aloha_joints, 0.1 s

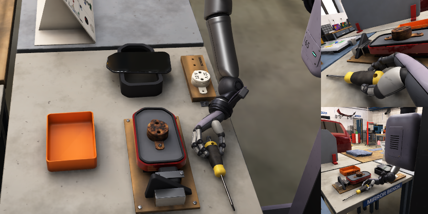R joints 62 48 48 114 -74 42 25, 324 20 20, -4 91 -41, 100 5 0, 27, tips 13 17 104, 20 56 105, 5 57 105, -8 34 54. Torso joints 809. Base. Camera 665 871 969, -17 -73 -67, -98 18 6
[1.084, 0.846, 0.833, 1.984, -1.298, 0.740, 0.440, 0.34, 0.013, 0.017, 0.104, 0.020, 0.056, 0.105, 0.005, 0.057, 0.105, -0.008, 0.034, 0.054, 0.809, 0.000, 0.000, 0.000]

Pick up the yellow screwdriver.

[1.085, 0.846, 0.833, 1.985, -1.298, 0.739, 0.441, 0.14, 0.015, 0.041, 0.097, 0.018, 0.044, 0.101, 0.004, 0.046, 0.101, -0.008, 0.034, 0.052, 0.809, 0.000, 0.000, 0.000]
